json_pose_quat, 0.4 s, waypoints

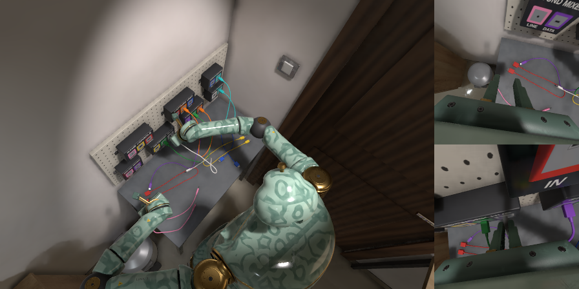R 615 -12 1008, 49 11 -86, 22 -98 0, 9. L 425 257 992, 49 8 -87, 17 -99 1, 30. Base. Camera 103 288 2103, 29 -36 -89, -63 -77 11
{"right": {"position": [0.615, -0.012, 1.008], "rotation": [0.031, -0.960, -0.105, -0.259], "gripper": 0.009}, "left": {"position": [0.425, 0.257, 0.992], "rotation": [0.018, -0.963, -0.083, -0.254], "gripper": 0.030}, "base": [0.000, 0.000, 0.000]}

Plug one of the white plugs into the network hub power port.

{"right": {"position": [0.624, -0.011, 1.008], "rotation": [0.030, -0.960, -0.104, -0.260], "gripper": 0.000}, "left": {"position": [0.426, 0.257, 0.992]}, "base": [0.000, 0.000, -0.001]}
